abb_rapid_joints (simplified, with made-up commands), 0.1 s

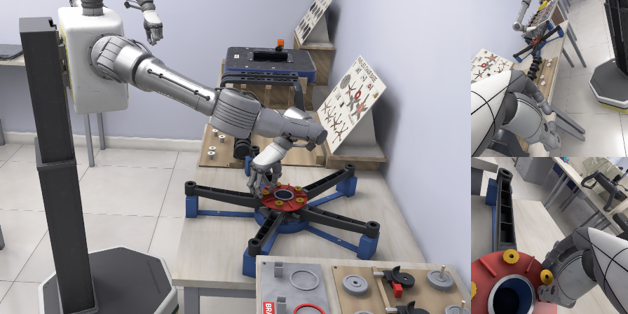R joints 52 69 -71 82 -86 103 14, 464 -429 873, 0 0 -100, -99 -15 0, 28, tips 15 29 134, 26 73 136, 7 73 135, -11 44 71. L joints 79 119 -90 103 145 -77 -90, 365 579 1092, 0 0 -100, -17 99 0, 4, tips 17 -36 122, 19 -66 124, 7 -47 80, -11 -43 71. Torso joints 763. Base. Camera -117 -1516 1620, 36 81 -46, 92 -38 4
T_ROB_R: MoveAbsJ [51.9,69.0,-71.1,82.0,-85.9,103.4,14.4], v10, fine, tool0;
T_ROB_R: g_MoveTo 28.3;
T_ROB_R: Set_thumb [15.0,28.9,134.2];
T_ROB_R: Set_index [25.9,73.3,135.6];
T_ROB_R: Set_middle [6.9,73.4,135.4];
T_ROB_R: Set_ring [-10.7,43.6,71.4];
T_ROB_L: MoveAbsJ [79.5,119.2,-90.2,103.3,145.0,-76.7,-90.3], v10, fine, tool0;
T_ROB_L: g_MoveTo 3.9;
T_ROB_L: Set_thumb [17.3,-36.1,122.3];
T_ROB_L: Set_index [18.6,-65.7,123.7];
T_ROB_L: Set_middle [7.2,-46.9,80.0];
T_ROB_L: Set_ring [-10.8,-43.1,71.3];
Set_torso [762.7];
Set_base [0.0,0.0,0.0];

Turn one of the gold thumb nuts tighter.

T_ROB_R: MoveAbsJ [51.9,68.8,-71.1,81.8,-85.9,103.4,14.3], v10, fine, tool0;
T_ROB_R: g_MoveTo 24.5;
T_ROB_R: Set_thumb [15.5,31.8,134.1];
T_ROB_R: Set_index [25.9,69.3,135.6];
T_ROB_R: Set_middle [6.9,69.4,135.4];
T_ROB_R: Set_ring [-10.7,43.4,70.9];
T_ROB_L: g_MoveTo 3.6;
T_ROB_L: Set_thumb [17.1,-36.0,122.3];
T_ROB_L: Set_index [18.3,-65.3,123.6];
T_ROB_L: Set_middle [7.1,-47.0,80.3];
T_ROB_L: Set_ring [-10.8,-43.3,71.0];
Set_base [0.1,0.1,0.0];
